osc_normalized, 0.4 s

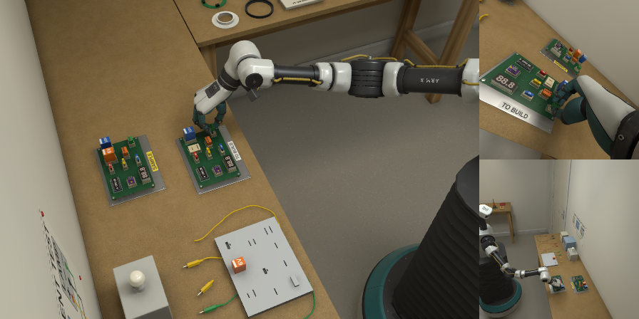R 508 -660 52, 1 0 -100, 98 -20 1, 8, tips 15 35 124, 24 58 126, 6 58 125, -10 42 56, -22 41 51. Base. Camera 953 172 1140, -33 -51 -80, -84 55 -1

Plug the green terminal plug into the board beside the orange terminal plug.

[-0.008, -0.001, -0.021, 0.003, -0.028, -0.010, 1.00, 0.000, 0.000, 0.000, 0.000, 0.000, 0.000, 0.000, 0.000, 0.000, -0.005, 0.007, -0.003, 0.000, 0.000, 0.000, 0.000, 0.000, 0.000]
